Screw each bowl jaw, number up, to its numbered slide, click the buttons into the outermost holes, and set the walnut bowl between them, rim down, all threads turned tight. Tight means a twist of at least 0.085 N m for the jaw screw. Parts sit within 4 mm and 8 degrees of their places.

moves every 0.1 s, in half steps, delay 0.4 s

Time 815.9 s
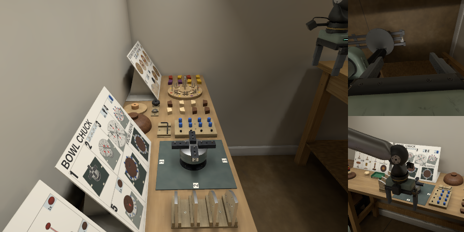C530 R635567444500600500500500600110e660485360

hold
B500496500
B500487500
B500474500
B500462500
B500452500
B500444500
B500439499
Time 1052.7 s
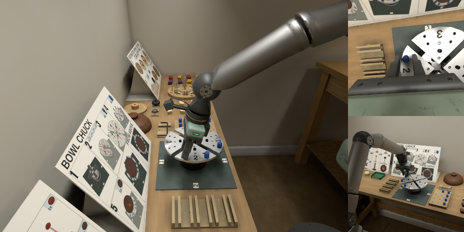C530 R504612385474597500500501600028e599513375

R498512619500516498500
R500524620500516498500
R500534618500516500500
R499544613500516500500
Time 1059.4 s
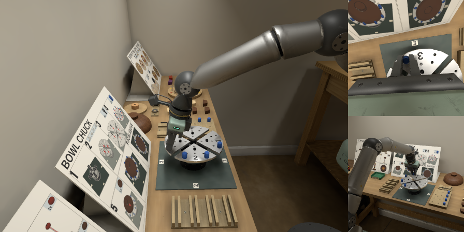C530 R492616397474596502506500600015e590525380

hold
R500498500500500500513
hold
hold
hold
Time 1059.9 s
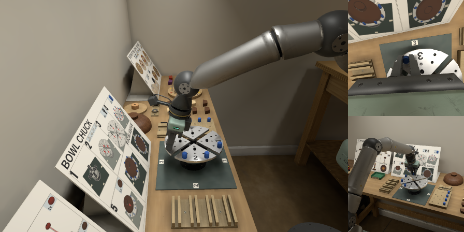C530 R492616397474597502506500600015e589525380

R500498500
R500492500
R502482502
R504464511500504500500
R512452524500508500500
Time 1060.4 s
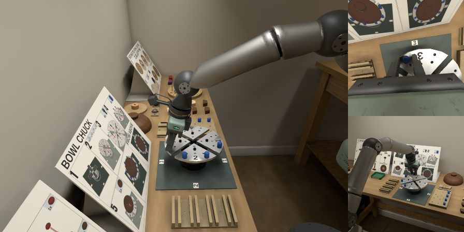C530 R492616397474597502506500600028e589524380

R529464556498512500500
R544486587498518500500
R552502602500520498500
R556512601500518498500
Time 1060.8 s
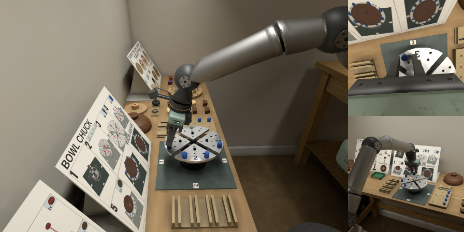C530 R493610399474597502508500600028e591523380

R558520599500518500500
R559524597500518500500
R559526595502516500500
R561528597502516500500
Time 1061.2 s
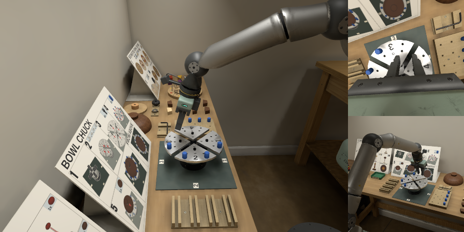C530 R503607418475597505521500598028e596516386

R563530596500518500500
R562534592500518498500
R562538590500516500500e504508537
R563540586500516500500e504510539
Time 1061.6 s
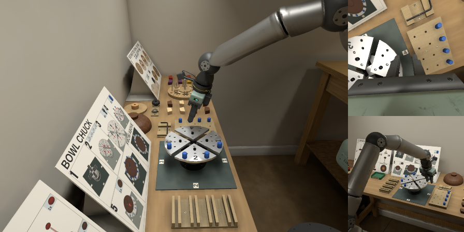C530 R515613439476597509533500594028e599513395

R555544572500514500500
R540544553500512500500
R523536530
R510524512
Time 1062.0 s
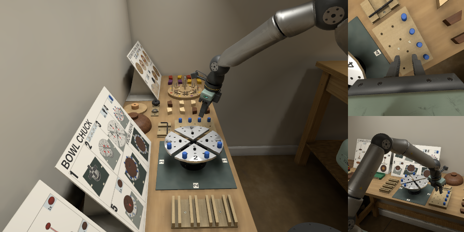C530 R529621460477597512546500589028e601514404

R504512503
hold
hold
R500500500
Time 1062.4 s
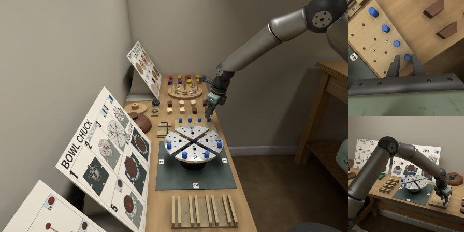C530 R537629470478597513552500585028e601517412

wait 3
R500512500
R498524500
R498524500
R500514502
R502508500
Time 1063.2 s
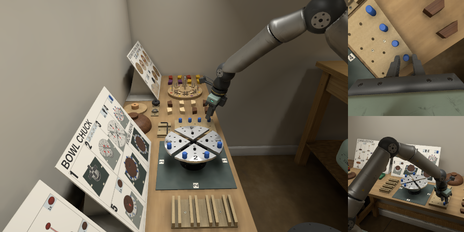C530 R537630470478597513552500586028e600517413

hold
R500500500
R500500502500500502472
R500500500
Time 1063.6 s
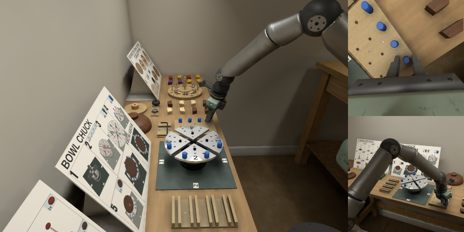C530 R537634470478597513552500586028e599520414

hold
hold
hold
hold
